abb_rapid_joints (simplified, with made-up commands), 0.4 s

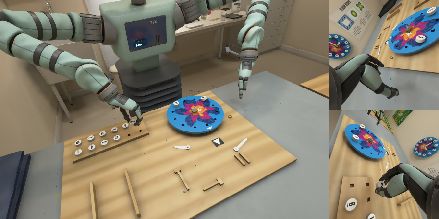R joints 108 84 -115 127 78 -29 36, 446 -199 88, -1 -1 -100, 68 73 -1, 17, tips 13 24 104, 18 53 105, 3 54 105. L joints 104 85 -113 121 79 -28 35, 479 236 79, 0 0 -100, -77 64 0, 48, tips 13 2 103, 12 -80 105, 5 -37 62. Torso joints 199. Base. Camera 915 -239 480, -74 25 -62, 40 91 -10
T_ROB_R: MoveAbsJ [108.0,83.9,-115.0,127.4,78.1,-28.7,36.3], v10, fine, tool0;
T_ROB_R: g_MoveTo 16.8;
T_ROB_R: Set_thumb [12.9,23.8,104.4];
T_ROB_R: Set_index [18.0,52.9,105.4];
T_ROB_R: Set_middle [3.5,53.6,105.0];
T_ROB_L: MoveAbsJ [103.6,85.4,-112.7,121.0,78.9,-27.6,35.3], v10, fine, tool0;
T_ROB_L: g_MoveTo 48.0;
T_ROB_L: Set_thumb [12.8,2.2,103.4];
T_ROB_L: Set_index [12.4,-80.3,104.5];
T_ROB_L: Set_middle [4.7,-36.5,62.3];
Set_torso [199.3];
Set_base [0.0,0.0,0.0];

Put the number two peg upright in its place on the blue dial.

T_ROB_R: MoveAbsJ [102.0,66.8,-101.2,129.5,63.4,-66.3,106.1], v200, fine, tool0;
T_ROB_R: g_MoveTo 1.6;
T_ROB_R: Set_thumb [14.9,39.8,99.4];
T_ROB_R: Set_index [17.1,42.8,102.4];
T_ROB_R: Set_middle [3.4,47.6,103.2];
T_ROB_L: MoveAbsJ [103.4,85.2,-112.8,120.8,78.7,-27.4,35.3], v10, fine, tool0;
T_ROB_L: g_MoveTo 47.8;
T_ROB_L: Set_thumb [13.0,2.2,103.8];
T_ROB_L: Set_index [12.9,-80.4,104.6];
T_ROB_L: Set_middle [4.7,-36.5,62.2];
Set_torso [200.2];
Set_base [-0.1,0.0,0.0];
